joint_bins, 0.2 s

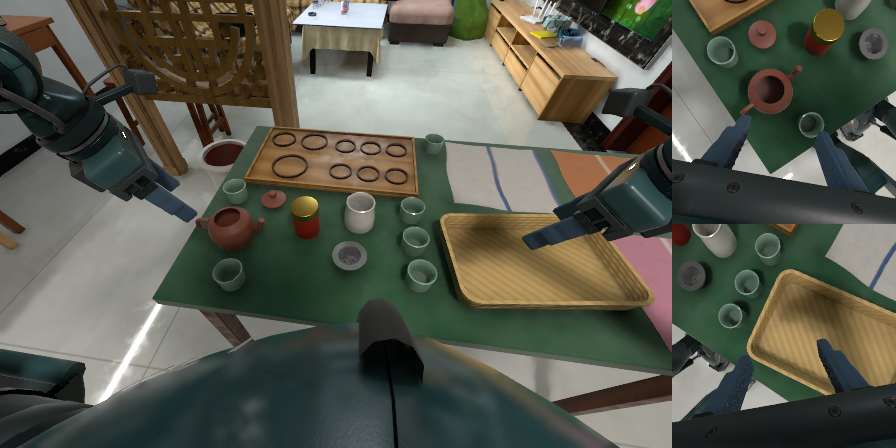R joints 72 75 -57 131 -87 84 10, 380 -244 176, 26 26 -93, 70 -71 0, 72. L joints 94 85 -82 130 -82 79 1, 365 288 170, 24 -25 -94, -70 -71 1, 72. Torso joints 285. Base. Head 8 50. Camera 105 11 458, 64 9 -76, 14 -99 0

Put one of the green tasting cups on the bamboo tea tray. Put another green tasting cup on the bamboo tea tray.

124 111 122 136 111 125 150 167 121 128 124 138 118 119 137 167 128 128 128 128 128 128
